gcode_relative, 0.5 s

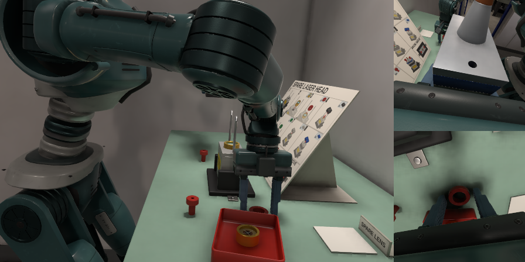R 420 -166 19, 1 -14 -99, 100 1 1, 53. L 336 196 228, 0 -94 -34, -100 -1 0, 56. Base. Camera 276 -717 304, 1 97 -22, 100 0 5

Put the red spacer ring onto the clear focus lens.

T1 G91 G1 X0.2 Y-0.7 Z-0.5 A-0.1 B0.1 C0.0 S28.6
T2 G91 G1 X0.0 Y0.0 Z0.0 A0.0 B0.0 C0.0 S39.6
